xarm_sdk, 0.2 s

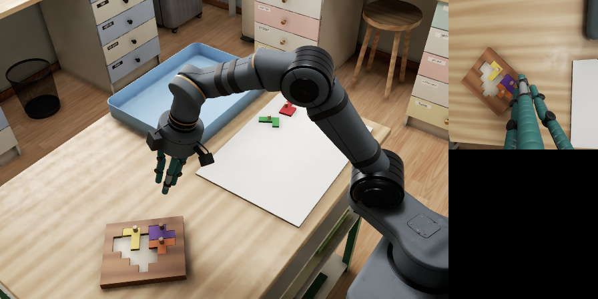R 642 162 131, 24 18 -95, 64 -77 2, 27. Camera 23 652 957, 48 -55 -68, -78 -62 -5
arm.set_servo_cartesian([641.8, 161.6, 131.3, 178.9, -17.5, 40.2])
arm.set_gripper_position(177)

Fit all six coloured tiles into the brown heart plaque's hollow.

arm.set_servo_cartesian([654.0, 110.2, 168.3, 178.7, -30.8, 35.7])
